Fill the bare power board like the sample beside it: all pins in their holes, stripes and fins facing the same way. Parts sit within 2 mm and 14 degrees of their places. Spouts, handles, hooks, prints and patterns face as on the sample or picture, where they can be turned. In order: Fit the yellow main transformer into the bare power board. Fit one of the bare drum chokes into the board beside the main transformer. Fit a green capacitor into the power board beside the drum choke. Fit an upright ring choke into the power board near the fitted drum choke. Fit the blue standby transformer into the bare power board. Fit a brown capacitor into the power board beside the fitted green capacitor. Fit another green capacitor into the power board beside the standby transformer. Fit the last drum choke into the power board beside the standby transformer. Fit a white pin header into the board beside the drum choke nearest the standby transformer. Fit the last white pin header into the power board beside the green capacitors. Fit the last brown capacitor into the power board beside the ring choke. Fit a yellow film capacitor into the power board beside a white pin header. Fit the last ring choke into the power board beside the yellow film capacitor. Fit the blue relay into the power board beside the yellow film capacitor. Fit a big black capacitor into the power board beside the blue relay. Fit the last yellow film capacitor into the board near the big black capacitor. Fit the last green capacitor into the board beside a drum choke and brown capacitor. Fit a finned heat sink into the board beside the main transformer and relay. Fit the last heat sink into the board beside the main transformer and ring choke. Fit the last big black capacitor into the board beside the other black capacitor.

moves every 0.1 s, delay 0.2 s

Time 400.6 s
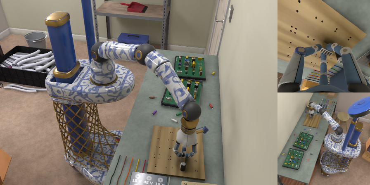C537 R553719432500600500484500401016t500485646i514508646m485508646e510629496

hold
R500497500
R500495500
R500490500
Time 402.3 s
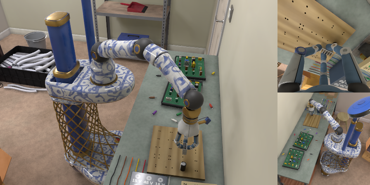C537 R553705432500600500484500401015t500485646i513508646m485508646e508623498

B501544499
Rt500504499i491497496m509497496 B501550499
B501550500
Rt500504498 B500545500
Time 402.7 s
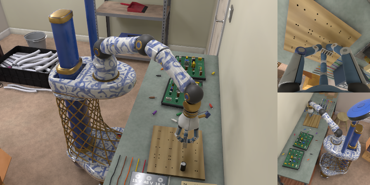C537 R556705444500600500484500401015t500486646i513508646m485508646e511623509

B500536499
B500524499
B500510500
hold
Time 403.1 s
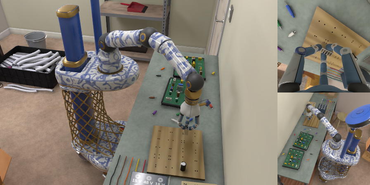C537 R560705463500600500484500401016t500485646i513508646m485508646e515623528

hold
hold
hold
hold
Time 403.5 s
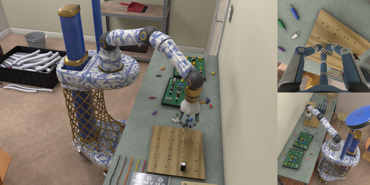C537 R560705465500600500484500401016t500485646i513508646m485508646e515623530

R500500502
R503500510
R507499521
R510499533
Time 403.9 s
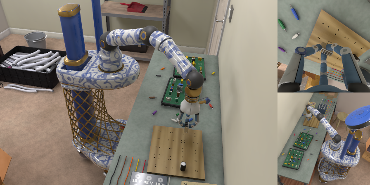C537 R561705466500600500484500401016t500485646i513508646m485508646e515623530

R513499542
R514499548m510497495
R515499551
R516499552500500501500
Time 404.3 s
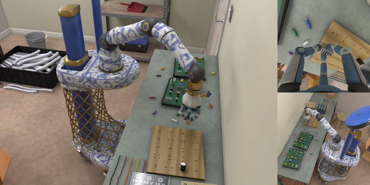C537 R565705480500600499484500401016t500485646i513508646m485508646e518615539

R516499553
R516499552
R516499552
R516499552
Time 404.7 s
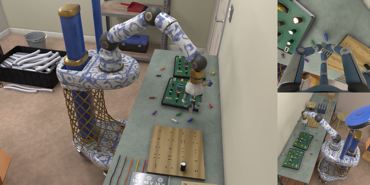C537 R572705502500600499484499401016t500485646i513508646m485508646e520607552

R516499552
R516499552
R516499551
R516500552
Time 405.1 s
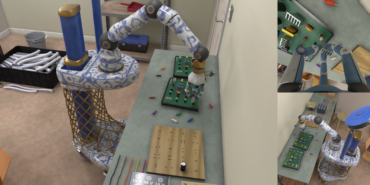C537 R579704524500600499484499401016t500485646i513508646m485508646e521602565

R516500552
R516499552
R516499552
R516499552500499500500
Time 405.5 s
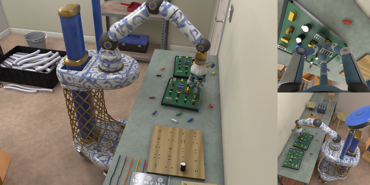C537 R586704546499600499484499401016t500485646i513508646m485508646e523600576

R516499552t500503499i490498496
R516500552
R516500552
R516499552500500501500m511496495
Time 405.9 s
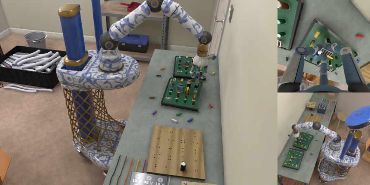C537 R592704568499600499485499401016t500485646i513508646m485508646e524601586

R516499552
R516500552500500500500
R516500552
R516499553
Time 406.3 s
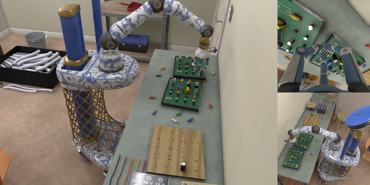C537 R599704590498600499485498401016t500485646i513508646m485508646e526606597

R516499552
R516500552
R516501549t500504498i489497495
R513506540
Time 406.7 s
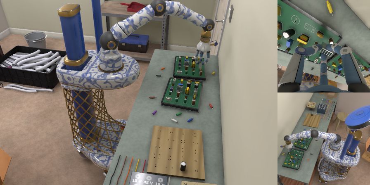C537 R606704611498600499484498401016t500485646i513508646m485508646e529614606

R508511527t500505498i488496494m512495494
R504515513t500506497i487496493m514495493
R502517504t500503498i490497495m511496495
R501514500t500503499m510497496
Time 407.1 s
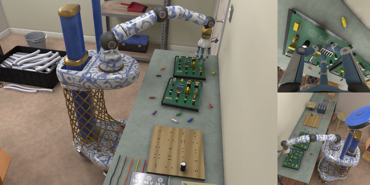C537 R610707626498600499484498401016t500485646i513508646m485508646e533625612

R500508500500500500500m511497495
R500503500m511496495
hold
R500500499
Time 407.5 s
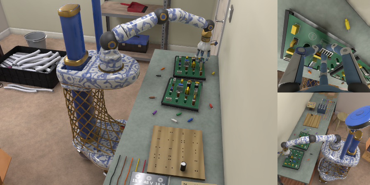C537 R611712627498600499484499401016t500485646i513508646m485508646e534629612

hold
hold
hold
R499501500500499499500
R499502500501498499500
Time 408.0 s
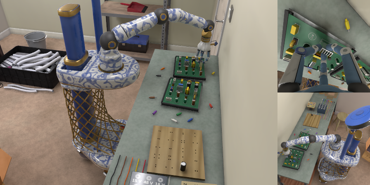C537 R611712627498600499484499401016t500485646i513508646m485508646e534629612

R499503501501497499500
R500504500
R500505500
R500505500
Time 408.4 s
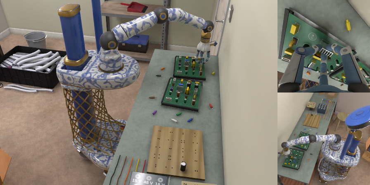C537 R611713627500600500487500401016t500485646i513508646m485508646e534628612

R500505500
R500505500
R500505500
R500505500
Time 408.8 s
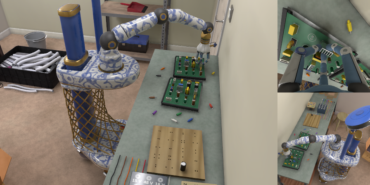C537 R611716627500600500487500401016t500485646i513508646m485508646e534629613

R500504500
R500500500t499505498i489496495m514496494
hold
hold
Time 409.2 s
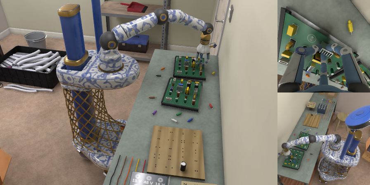C537 R611717627500600500487500401016t500485646i513508646m485508646e534630613

Rm513497495
Rm513497494
Rm513496494
Ri490496496m511497495
Rt500502499i496498498m505499498
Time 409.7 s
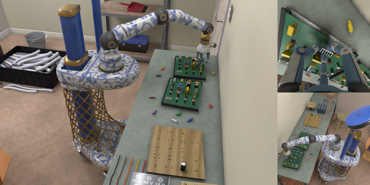C537 R611717627500600500487500401016t500485646i513508646m485509646e534630613

Rt500499500i501500500m499500500
Ri501501500m499501500
Rt500498500i501501500m499501500
Rt500497500i502501500m498501500
Rt500497500i502502500m498502500
hold
Rt500497500i502501500m499501500
hold
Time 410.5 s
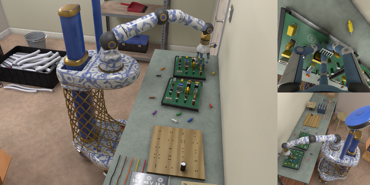C537 R611717627500600500487500401023t500481646i516510646m482510646e534630613

hold
Ri501500500
hold
R499499500
R499496500
R500492500
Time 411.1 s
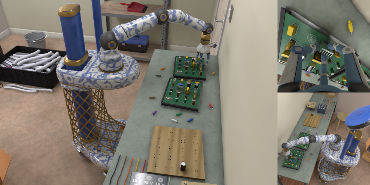C537 R611717627500600500487500401027t500479646i518511646m481511646e534630613

R500486498
R499481496t500497500i502501500m498501500
R495481484500496500500
R490484469500491500500
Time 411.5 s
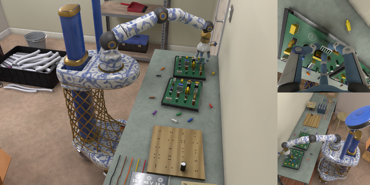C537 R611713627500600500487500401027t500479646i518511646m481511646e534628612

R487488457500488501500
R485492451500487501500
R485496449500487500500
R484497449500487500500
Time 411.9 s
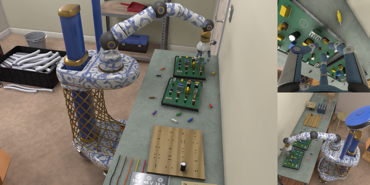C537 R606707613500600500501500400031t500476646i520512646m480512646e531617608

R484498449500486501500
R484499448500486501500
R484500449500487501500
R484500449500487500500
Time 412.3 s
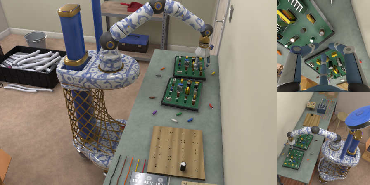C537 R600706592500600500520500402032t500476646i520512646m479512646e527607597

R485499448500486500500
R484499448500486500500
R484499449500486500500
R484500449499487501500
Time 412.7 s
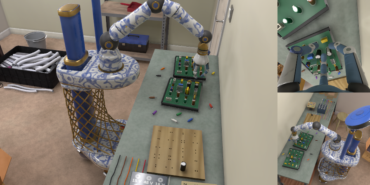C537 R593706570500600500539500408032t500476646i520512646m479512646e525602585

R485500449499487501500
R485500449500487500500
R485499449500486500500
R485499449500486500500
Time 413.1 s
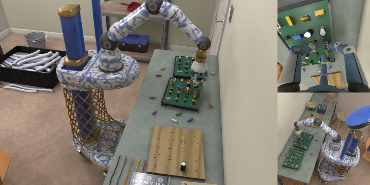C537 R587706549500600500556500417032t500476646i520512646m479512646e522600574

R485500449500486500500
R484500449500487500500
R484500449500487500500
R485499450500487500500
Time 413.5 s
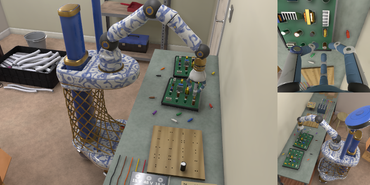C537 R580706527500600500572500430032t500476646i520512646m479512646e519601562

R484500449500486500500
R484500449500486500500
R484500449500487500500
R485500449499487500500
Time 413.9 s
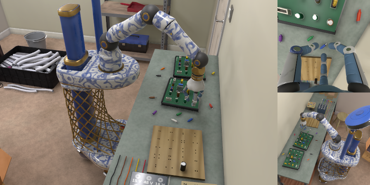C537 R574705506500600501584500446032t500476646i520512646m479512646e516604550

R485502449499486500500
R485503450500486500500
R486505452500487500500
R486507456500487500500
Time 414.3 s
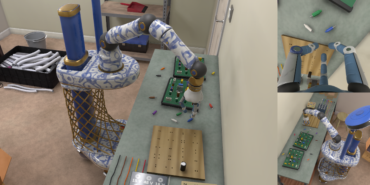C537 R567706484500600500593500464032t500476646i520512646m479512646e513611537

R489510466499488500500
R493512478499489500500
R497508489499493500500
hold
